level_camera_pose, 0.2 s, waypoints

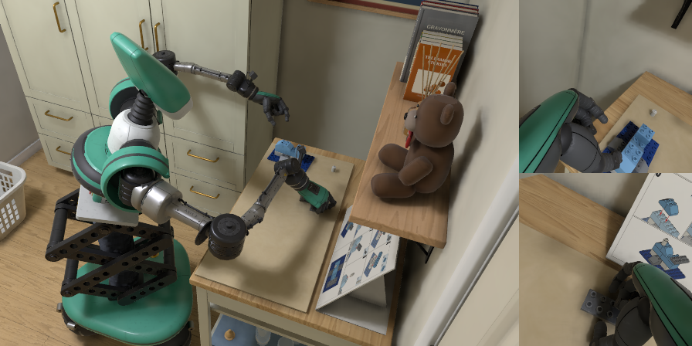R 245 1049 1068, 8 97 24, 94 1 -35, 28, tips 16 17 107, 16 77 107, 6 44 74, -10 40 66, -21 39 60. L 122 924 1394, 40 65 -65, -84 -2 -54, 28, tips 15 -17 124, 15 -76 125, 7 -44 74, -10 -41 64, -22 -39 59. Base. Camera 1057, 3 65 76, 100 -5 0
R561762517508597524594501465028t500500500i500500500m500500500r500500500l500500500 L531731598540565435416498446028t500500500i500500500m500500500r500500500l500500500 B500500500

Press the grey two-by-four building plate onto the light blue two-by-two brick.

Rm500500501r500501500l501500500 L527731603537557427411499454028r500501501l500500501
